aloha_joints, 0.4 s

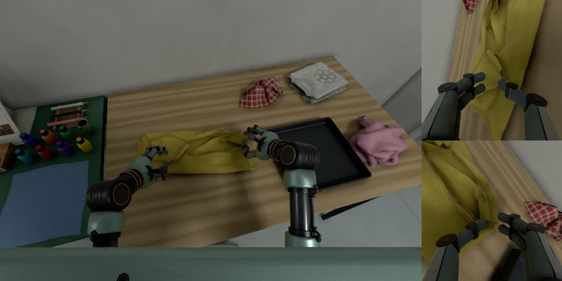R joints -10 -6 120 19 -69 14, 503 -130 855, 64 37 -67, 76 -42 50, 21, tips 0 -20 145, 12 19 147, -12 19 146. L joints -28 -6 134 18 -60 -2, 424 156 860, 71 -29 -64, -70 -22 -68, 22, tips 0 20 145, 12 -19 147, -12 -19 147. Torso joints 701. Base. Head 0 57. Camera 120 -1 1449, 54 0 -84, 0 -100 0
[-0.495, -0.107, 2.334, 0.315, -1.047, -0.039, 0.17, 0.000, 0.020, 0.145, 0.012, -0.019, 0.147, -0.012, -0.019, 0.147, -0.170, -0.111, 2.095, 0.337, -1.211, 0.252, 0.17, 0.000, -0.020, 0.145, 0.012, 0.019, 0.147, -0.012, 0.019, 0.146, 0.701, 0.000, 0.000, 0.000, -0.001, 1.002]

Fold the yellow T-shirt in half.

[-0.357, -0.059, 2.456, 0.285, -1.393, 0.081, 0.17, 0.000, 0.020, 0.145, 0.012, -0.019, 0.147, -0.012, -0.019, 0.147, 0.087, -0.118, 2.054, 0.317, -1.625, 0.274, 0.00, 0.000, -0.005, 0.140, 0.012, 0.007, 0.143, -0.012, 0.007, 0.143, 0.701, 0.000, 0.000, 0.000, -0.001, 1.002]
